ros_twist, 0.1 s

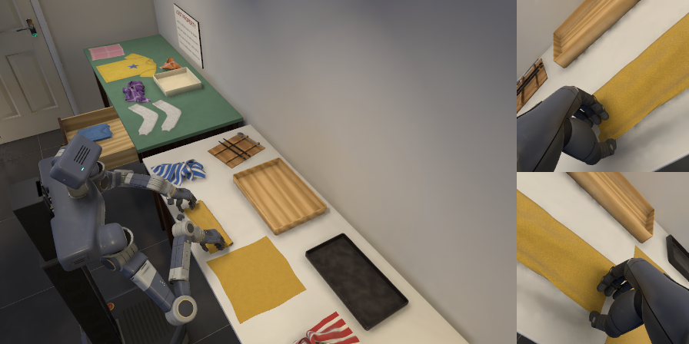R 441 -144 825, 0 0 -100, 100 7 0, 32, tips 15 23 124, 21 70 125, 4 71 125, -13 71 122, -28 73 109. L 433 127 825, 0 0 -100, -100 2 0, 31, tips 15 -24 124, 21 -70 126, 4 -70 125, -12 -71 121, -28 -72 109. Base. Camera 112 -1120 2159, 38 65 -66, 87 -50 0

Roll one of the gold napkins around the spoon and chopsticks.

right_twist: {linear: {x: -0.001, y: 0.004, z: -0.029}, angular: {x: 0.00, y: 0.00, z: 0.00}}
right_gripper: {position: 0.032}
right_thumb: {thumb_x: 0.000, thumb_y: 0.000, thumb_z: 0.000}
right_index: {index_x: 0.000, index_y: 0.000, index_z: 0.000}
right_middle: {middle_x: 0.000, middle_y: 0.000, middle_z: 0.000}
right_ring: {ring_x: 0.000, ring_y: 0.000, ring_z: 0.000}
right_little: {little_x: 0.000, little_y: 0.000, little_z: 0.000}
left_twist: {linear: {x: -0.003, y: 0.000, z: -0.029}, angular: {x: 0.00, y: 0.00, z: 0.00}}
left_gripper: {position: 0.031}
left_thumb: {thumb_x: 0.000, thumb_y: 0.000, thumb_z: 0.000}
left_index: {index_x: 0.000, index_y: 0.000, index_z: 0.000}
left_middle: {middle_x: 0.000, middle_y: 0.000, middle_z: 0.000}
left_ring: {ring_x: 0.000, ring_y: 0.000, ring_z: 0.000}
left_little: {little_x: 0.000, little_y: 0.000, little_z: 0.000}
cmd_vel: {linear: {x: 0.000, y: 0.000}, angular: {z: 0.00}}
